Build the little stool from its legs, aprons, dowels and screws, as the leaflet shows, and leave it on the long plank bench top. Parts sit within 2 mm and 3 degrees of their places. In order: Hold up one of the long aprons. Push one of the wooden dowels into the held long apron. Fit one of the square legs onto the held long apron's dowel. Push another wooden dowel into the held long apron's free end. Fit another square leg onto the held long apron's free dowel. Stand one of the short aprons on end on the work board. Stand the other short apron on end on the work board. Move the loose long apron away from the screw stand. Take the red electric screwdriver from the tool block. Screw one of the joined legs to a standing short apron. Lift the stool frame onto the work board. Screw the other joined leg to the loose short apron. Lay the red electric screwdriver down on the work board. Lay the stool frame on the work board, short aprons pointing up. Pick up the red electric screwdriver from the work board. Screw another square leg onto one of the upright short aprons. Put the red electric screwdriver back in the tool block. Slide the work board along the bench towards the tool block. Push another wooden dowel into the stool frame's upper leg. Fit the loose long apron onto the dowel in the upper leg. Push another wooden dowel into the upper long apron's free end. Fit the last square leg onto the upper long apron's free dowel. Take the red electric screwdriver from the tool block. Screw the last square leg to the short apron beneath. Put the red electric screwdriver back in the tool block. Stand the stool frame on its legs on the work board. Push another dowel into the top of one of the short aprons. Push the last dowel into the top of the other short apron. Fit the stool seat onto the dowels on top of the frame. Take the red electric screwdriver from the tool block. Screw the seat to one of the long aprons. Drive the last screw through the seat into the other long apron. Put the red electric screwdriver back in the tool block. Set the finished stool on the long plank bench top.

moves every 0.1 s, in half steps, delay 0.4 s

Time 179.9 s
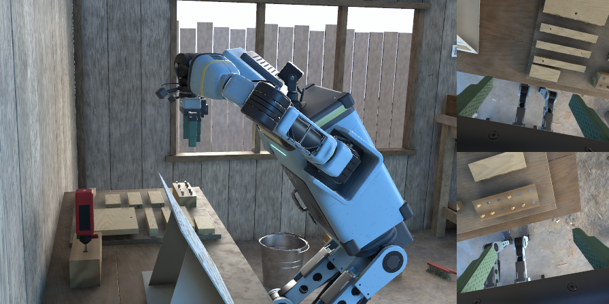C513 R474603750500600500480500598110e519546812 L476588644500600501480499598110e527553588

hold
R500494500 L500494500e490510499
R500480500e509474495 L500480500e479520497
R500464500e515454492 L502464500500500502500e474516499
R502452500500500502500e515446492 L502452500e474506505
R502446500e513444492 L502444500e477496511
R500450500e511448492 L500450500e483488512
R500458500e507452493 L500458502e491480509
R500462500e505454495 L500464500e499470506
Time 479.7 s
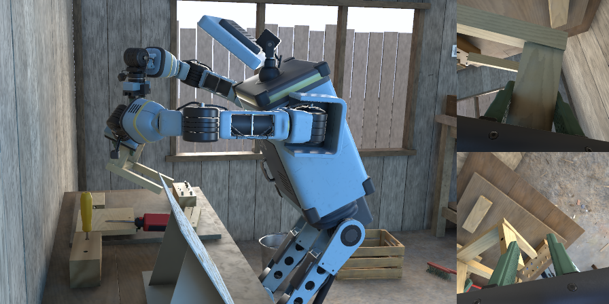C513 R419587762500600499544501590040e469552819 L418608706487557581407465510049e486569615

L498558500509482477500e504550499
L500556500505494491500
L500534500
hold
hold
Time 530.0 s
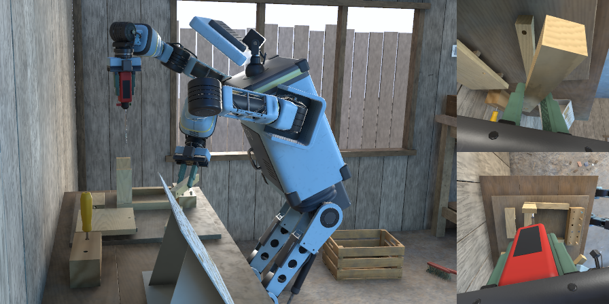C513 R411564744500600500590500544042e451535805 L468629685479578442594499465023e487555646

L423468607501556504500
L422484609499556508500
L422498611497554510500
L424506609495552511500
R500498500 L429510600495548509500
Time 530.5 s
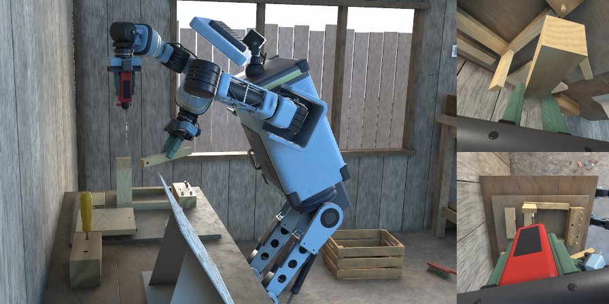C513 R412565744500600500590500544042e451536805 L450613710455581462565500424023e484543657

L451524569497534506500
L476538533499518504500
L491530511
hold
hold
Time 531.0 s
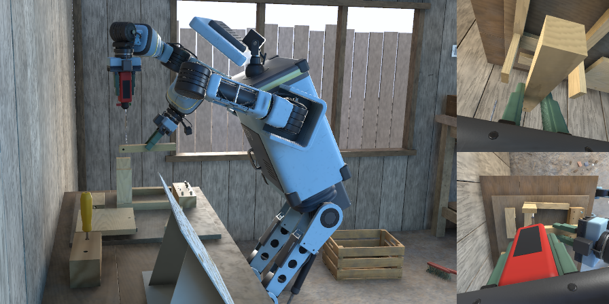C513 R411565744500600500590500544042e451536805 L430612738437576485524500403023e477546672

hold
L496498519502502500500
L491496538502504498500
L493506535502502498500
L497516521
L499518506502500498500
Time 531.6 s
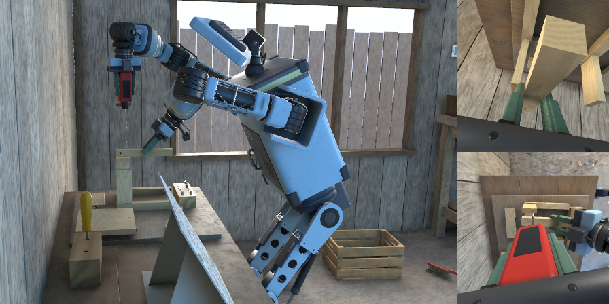C513 R411565744500600500590500544042e451536805 L428617741435575488519500402023e475549675

L500514500501502496500
L502508500
L502504500502500498500
hold
hold
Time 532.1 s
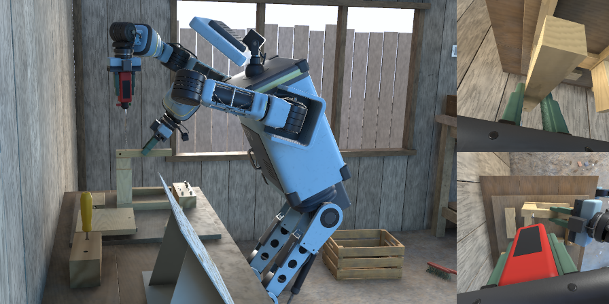C513 R411565744500600500590500544042e451536805 L427619747436576490517501402023e473552680

L500502502499500496500
L500500502
L500502502
L500506500
L500508500
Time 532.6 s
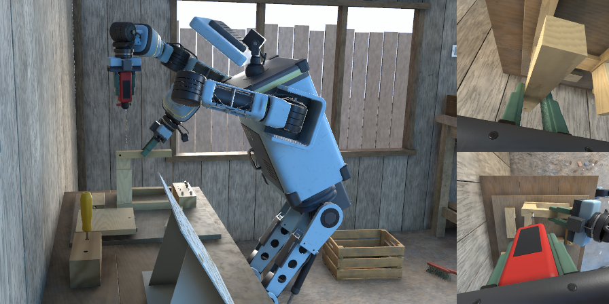C513 R411565744500600500590500544042e451536805 L427620747436576490517502401023e473552680

hold
hold
hold
R497516496
R497532492
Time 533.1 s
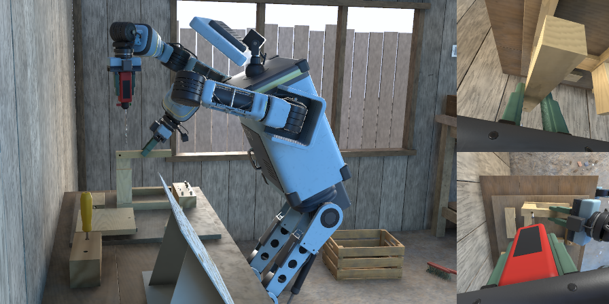C513 R412565744500600500590500544042e451536805 L427620747436576490517501402023e473553680

R497532494
R498520498
R500518500
R500522502
R498528502 L500506500
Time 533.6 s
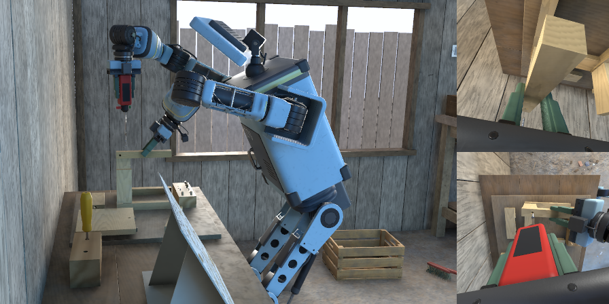C513 R411568743500600500590500544042e450537805 L427620747436576490517501402023e473553680

R498528500 L500508500
R500516500
L502508500
R500500500
hold
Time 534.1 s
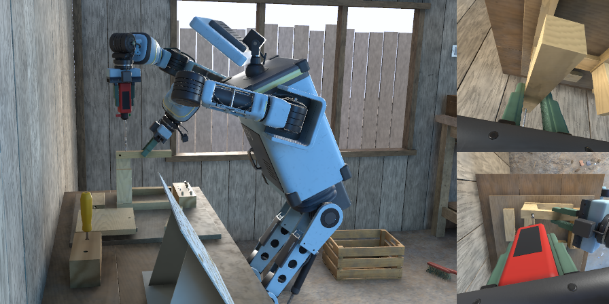C513 R411576743500600500590500544042e448541808 L427620747436576490517501402023e473553680

R500502500
R500506500
R500512500
R498518500
R498524500500500500500
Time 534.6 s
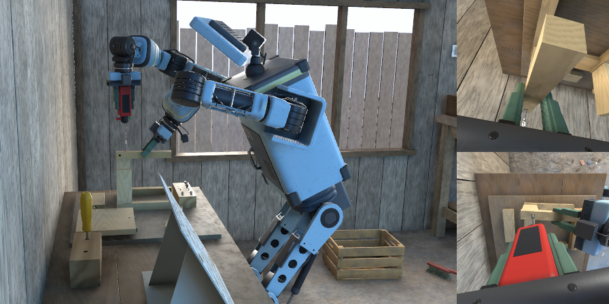C513 R411577743500600500590500544042e448541808 L427621747436576490517501401023e473553680

R498524498
R496526499
R496530499
hold
R496532501
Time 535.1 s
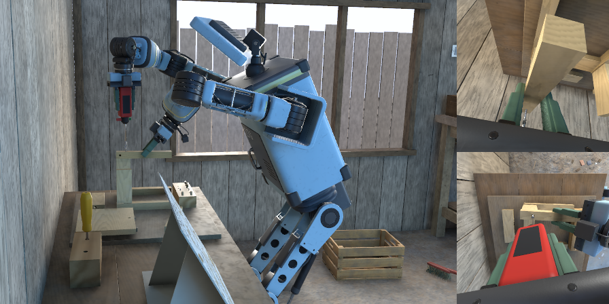C513 R411578743500600500590500544042e448542809 L427621747436576490517502401023e473553680

hold
R496532499
hold
R496532497
hold
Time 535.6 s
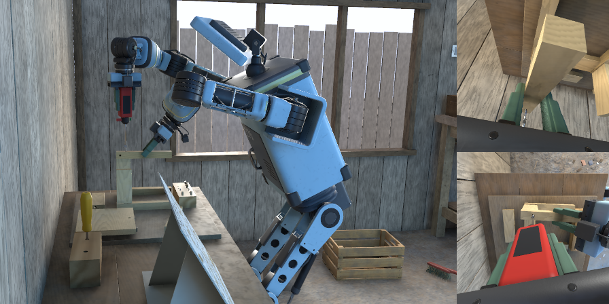C513 R411578743499600500590501544042e448542809 L427621747436576490517502401023e473553680

R496532497
hold
R496532499
hold
hold
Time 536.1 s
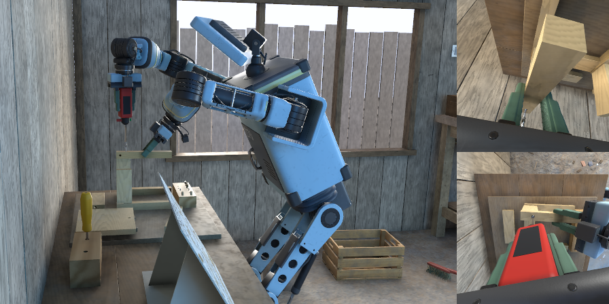C513 R411579743499600500590501544042e448542809 L427621747436576490517502401023e473553680

R496532497
hold
R496532497
hold
R496532499
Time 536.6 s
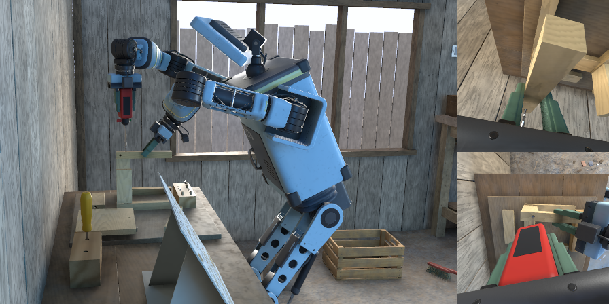C513 R412579743499600500590501545042e448542809 L427621747436576490517502401023e473553680

hold
hold
R496532497
R496532497
R496532497
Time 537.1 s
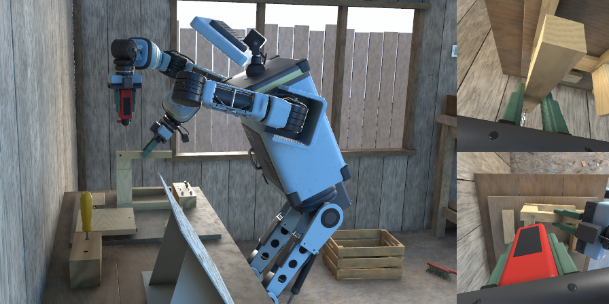C513 R412580743499600500589501545042e448542809 L427621747436576490517502401023e473553680

R496532499
R494532499
R494534499
hold
hold
